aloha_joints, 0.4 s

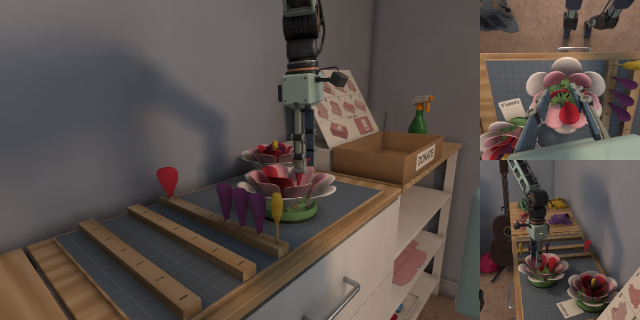R joints -15 46 -52 109 45 50 105, 443 -198 936, -4 -1 -100, -25 97 0, 49. Torso joints 415. Base. Camera 75 369 1108, 69 -68 -25, -71 -70 -3
[-0.254, 0.802, -0.903, 1.901, 0.778, 0.878, 1.834, 0.35, 0.415, 0.000, 0.000, 0.000]

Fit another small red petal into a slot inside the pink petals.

[-0.237, 0.819, -0.884, 1.898, 0.795, 0.862, 1.821, 0.35, 0.415, 0.000, 0.000, 0.000]
